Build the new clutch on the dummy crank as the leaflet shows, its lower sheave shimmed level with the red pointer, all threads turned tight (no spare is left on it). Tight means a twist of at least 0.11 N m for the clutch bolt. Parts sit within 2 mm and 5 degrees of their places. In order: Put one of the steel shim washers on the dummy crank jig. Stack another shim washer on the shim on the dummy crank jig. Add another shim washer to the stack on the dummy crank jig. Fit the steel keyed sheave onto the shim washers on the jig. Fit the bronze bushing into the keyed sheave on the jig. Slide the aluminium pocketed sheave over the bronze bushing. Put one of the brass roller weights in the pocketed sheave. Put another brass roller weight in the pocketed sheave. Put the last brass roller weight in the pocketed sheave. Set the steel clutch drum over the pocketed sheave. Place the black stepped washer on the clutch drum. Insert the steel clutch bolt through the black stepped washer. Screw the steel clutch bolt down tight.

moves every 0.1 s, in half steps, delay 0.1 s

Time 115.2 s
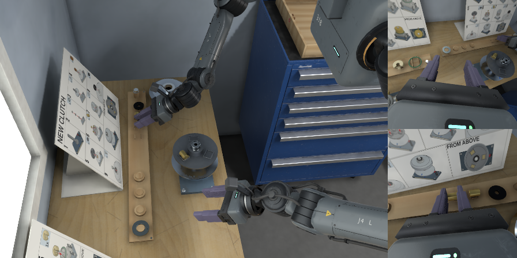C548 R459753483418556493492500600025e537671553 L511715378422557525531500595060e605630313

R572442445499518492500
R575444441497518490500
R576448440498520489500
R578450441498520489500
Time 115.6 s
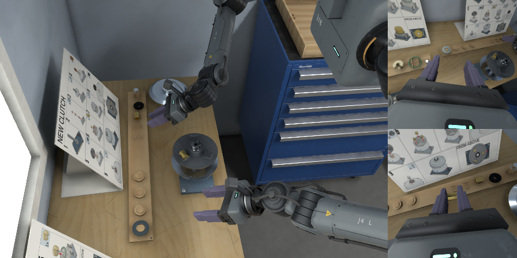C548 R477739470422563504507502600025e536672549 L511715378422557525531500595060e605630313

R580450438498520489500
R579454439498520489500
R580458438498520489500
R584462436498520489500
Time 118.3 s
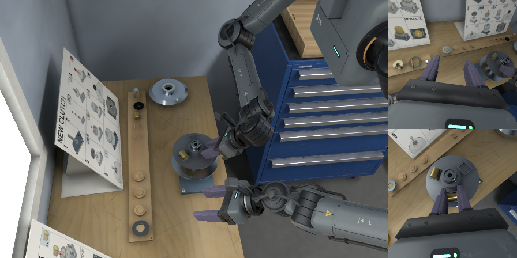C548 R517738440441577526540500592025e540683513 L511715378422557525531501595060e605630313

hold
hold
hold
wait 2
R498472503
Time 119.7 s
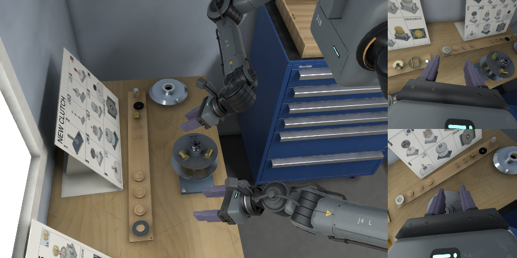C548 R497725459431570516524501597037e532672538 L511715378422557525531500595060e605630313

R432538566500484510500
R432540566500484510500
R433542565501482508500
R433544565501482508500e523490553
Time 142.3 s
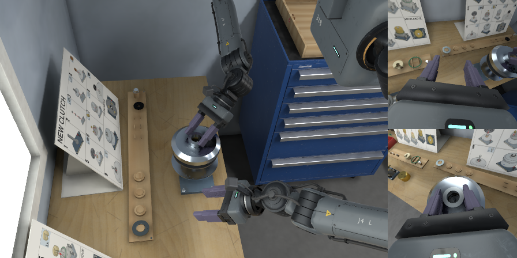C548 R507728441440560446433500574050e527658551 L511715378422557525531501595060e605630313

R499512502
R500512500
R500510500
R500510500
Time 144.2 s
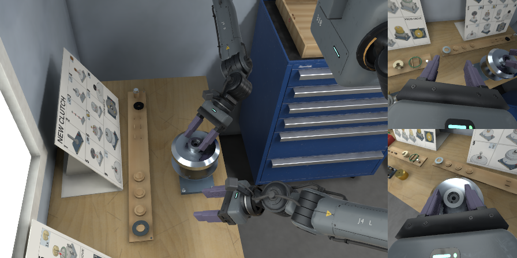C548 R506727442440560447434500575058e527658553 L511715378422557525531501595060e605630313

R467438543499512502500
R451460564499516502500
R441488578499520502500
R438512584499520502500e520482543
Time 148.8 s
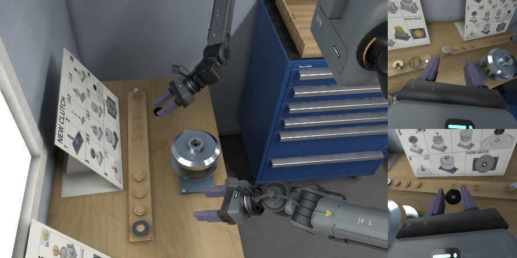C548 R480736478423554466460500591039e535655568 L511715378422557525531501595060e605630313

R564458413500478500500
R567462413500478500500
R570466412498478499500
R568470411498478499500
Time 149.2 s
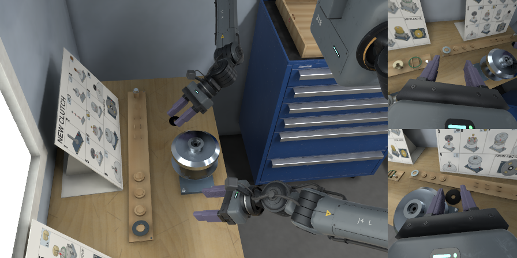C548 R494728459430554454445500584039e531656562 L511715378422557525531501595060e605630313

R564480416500480500500e480512454
R557494425500482500500
R540512448499486502500
R523524473500492500500
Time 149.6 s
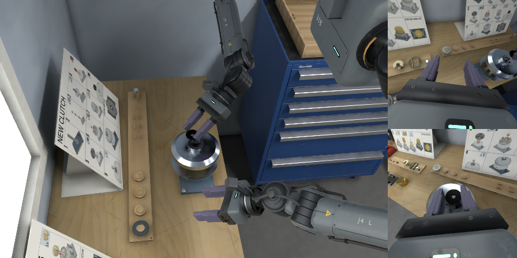C548 R506726443437554445434500576039e528659553 L511715378422557525531501595060e605629313

R510518490
hold
hold
hold
R500500500
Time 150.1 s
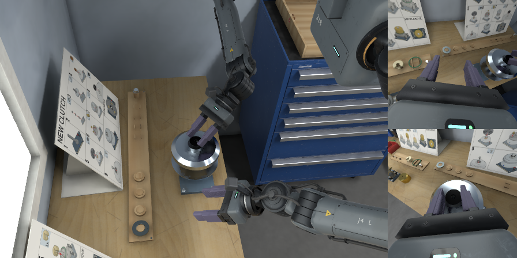C548 R507729442438554444433500575039e528661551 L511715378422557525531501595060e605629313

R498502499
R498506499
R500506500
R502506501
R500504500
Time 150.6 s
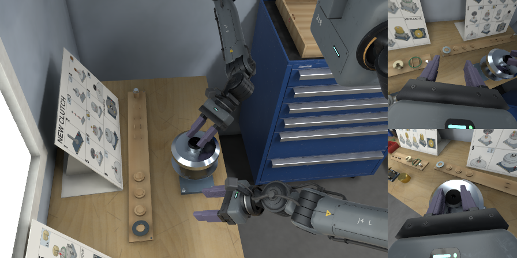C548 R507730442438554444433500575039e529661551 L511715378422557525531501595060e605629313

hold
R500500500
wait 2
R500500500500500500510
R500500500500500500509
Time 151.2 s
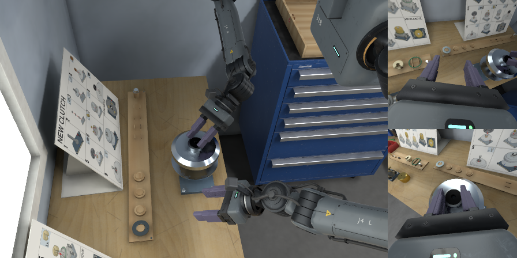C548 R507730442438554444433500575039e529662551 L511715378422557525531501595060e605629313

hold
hold
hold
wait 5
R493478510503496500500
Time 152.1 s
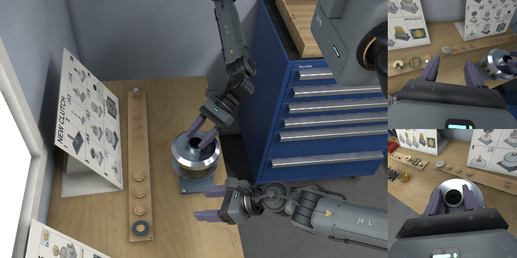C548 R507730442438554444433500575048e529662551 L511715378422557525531501595060e605629313

R483458522507492498500
R466464547515486494500
R455484566522478491500
R449500577526476489500e499416554
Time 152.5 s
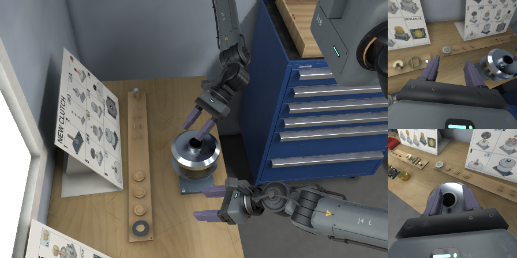C548 R502724449444560444427496569048e528648563 L511715378422557525531501595060e605629313

R449512580528476489500
R449520580528476489500
R449526580527476488500
R449528580527476488500
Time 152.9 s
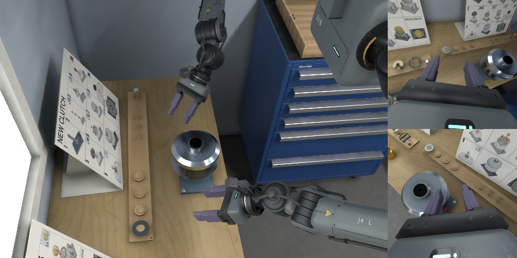C548 R490728468461577449414489551048e528635569 L511715378422557525531500595060e605629313

R448528578527478491500
R448530578527478491500
R449532580526476489500e480474477
R449532580526476489500
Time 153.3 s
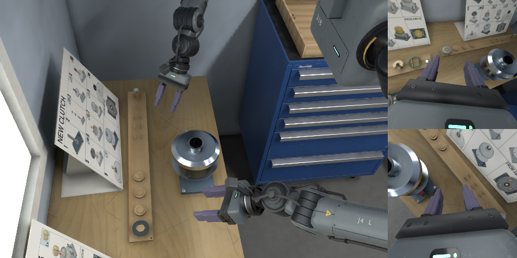C548 R479734486475588460406488532048e526629567 L511715378422557525531501595060e605629313

R448532578527476491500
R449532580527476491500
R449530580527478491500
R448532581527478491500e473512447
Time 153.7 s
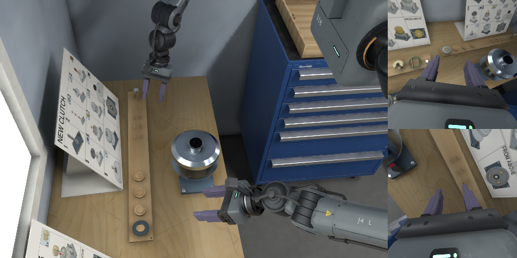C548 R467741504488596476401491513048e520627559 L511715378422557525531501595060e605629313

R447532580527476491500e478528443
R449532580526476489500e480536434
R453530575524478491500e478534423
R462522559520484493500e483532429
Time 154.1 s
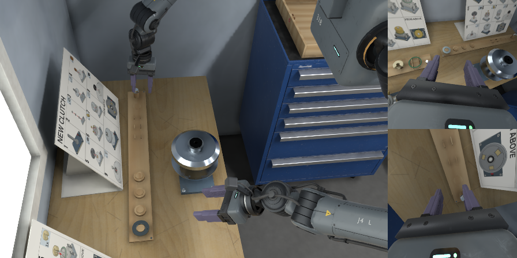C548 R457747519497600491400497496048e515634544 L511715378422557525531501595060e605629313

R472514539515490497500e491526446
R486508522508494499500
R495502506
hold
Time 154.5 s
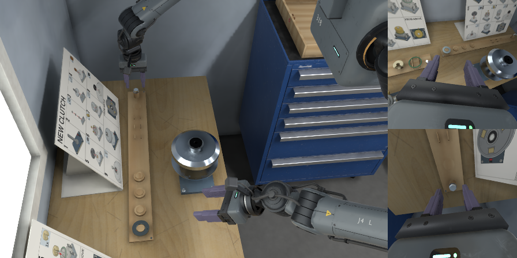C548 R452750527501600500401501488048e514638537 L511715378422557525531501595060e605629313

hold
R500518500500496500493
R499534502500494500500
R503534500
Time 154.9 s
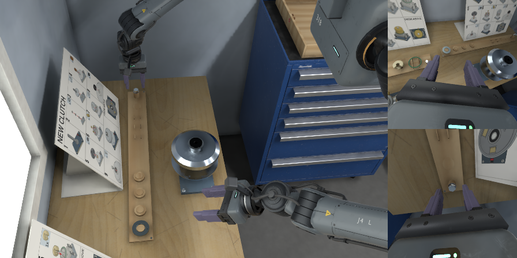C548 R452754527501600500401501486048e515641535 L511715378422557525531501595060e605630313

R500524500
R499514502502498501493
hold
R500500500500500500500
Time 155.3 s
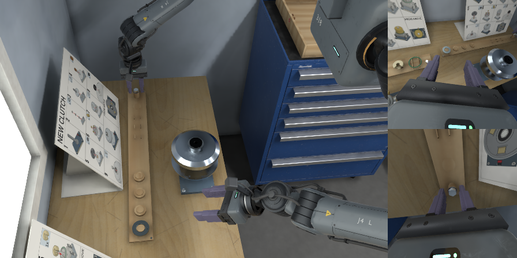C548 R452757527500600500401500484034e515644532 L511715378422557525531501595060e605629313

hold
hold
hold
R500500500500500500493
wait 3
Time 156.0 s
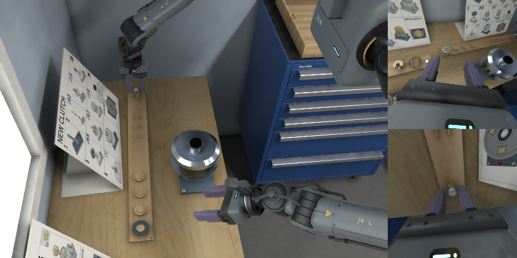C548 R452757527500600500401500485030e515644532 L511715378422557525531501595060e605629313

R500500500500500500493
R500500500500500500493
R500500500500500500493
R500500500500500500493
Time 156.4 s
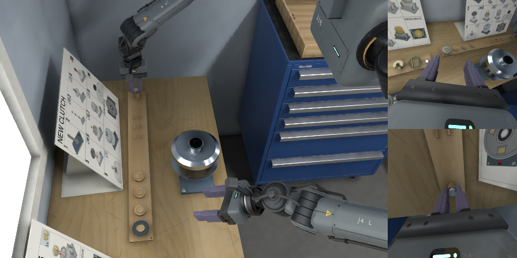C548 R452757527500600500401500485017e515644532 L511715378422557525531501595060e605629313

R500500500500500500493
hold
hold
hold
R500476500
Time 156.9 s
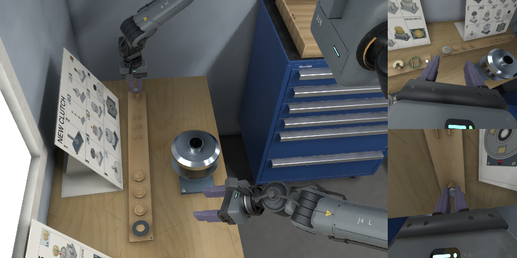C548 R452757527500600500401500485016e515644532 L511715378422557525531501595060e605629313

R502452497
R512442481500490500500
R526448462498480499500
R538456444498472499500
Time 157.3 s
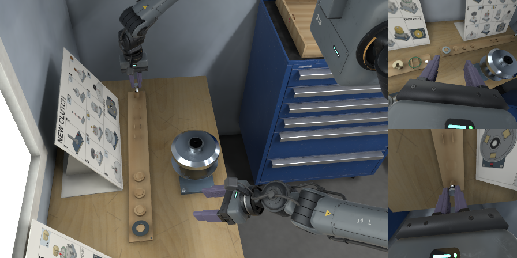C548 R455746523500600500403500477016e514632540 L511715378422557525531500595060e605629313

R544462436500468500500
R548468431500466500500
R548472431501464498500
R549472429501464498500
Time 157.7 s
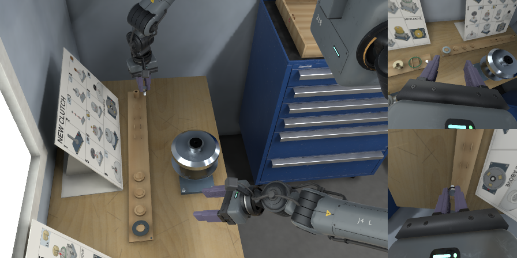C548 R465739508500600500412500453016e513622542 L511715378422557525531500595060e605629313

R547474428498464499500
R548476431498464499500
R548476431500464500500
R546476430500464500500
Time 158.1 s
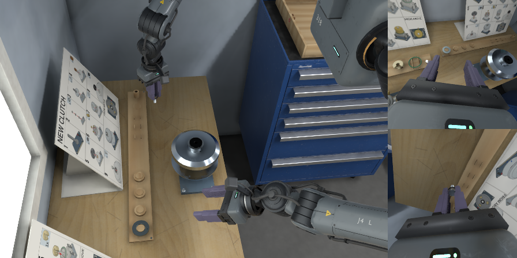C548 R476733492499600500428500431016e512616538 L511715378422557525531500595060e605630313

R546476430501464498500
R548478431501464498500
R547478428500466500500
R549480429500466500500
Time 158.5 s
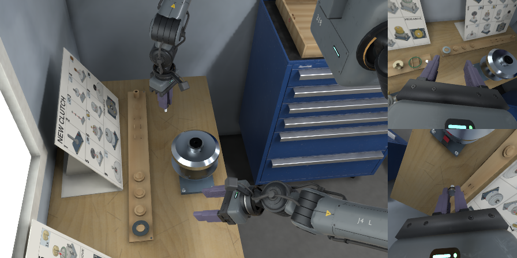C548 R486728477500600501449500414016e511612529 L511715378422557525531501595060e605630313

R548480431498464499500
R548480431498464499500
R548482431501464498500
R546484430501464498500
